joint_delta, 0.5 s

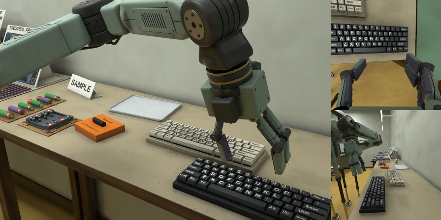R joints -4 106 81 101 90 91 -114, 616 -404 142, 29 -13 -95, 23 -95 20, 86. Torso joints 605. Base. Camera 190 -694 436, 59 71 -39, 77 -64 -1

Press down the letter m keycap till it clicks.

R499505496511500501489534 B500500500
